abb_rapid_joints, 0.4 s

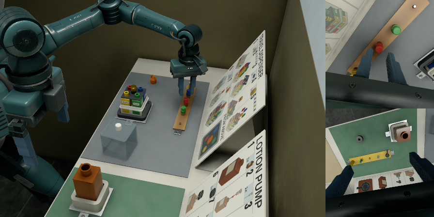R joints 155 37 -121 96 -41 99 -131, 372 -189 318, 0 0 -100, 0 100 0, 110. L joints 111 48 -117 73 -74 84 -42, 544 365 71, 0 0 -100, -89 -46 0, 28. Torso joints 261. Base. Camera 681 -582 743, -18 76 -62, 97 23 1
T_ROB_R: MoveAbsJ [154.8,37.1,-121.2,96.5,-41.0,99.3,-130.9], vmax, fine, tool0;
T_ROB_R: g_MoveTo 110.0;
T_ROB_L: MoveAbsJ [111.1,48.5,-116.8,72.7,-73.5,84.4,-42.5], vmax, fine, tool0;
T_ROB_L: g_MoveTo 27.7;
Set_torso [261.2];
Set_base [0.0,0.0,0.0];

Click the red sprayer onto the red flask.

T_ROB_R: MoveAbsJ [154.8,37.0,-121.2,96.4,-40.9,99.3,-130.9], vmax, fine, tool0;
T_ROB_L: MoveAbsJ [110.2,48.7,-117.0,73.2,-74.2,83.0,-42.1], vmax, fine, tool0;
Set_base [-0.2,0.2,0.0];
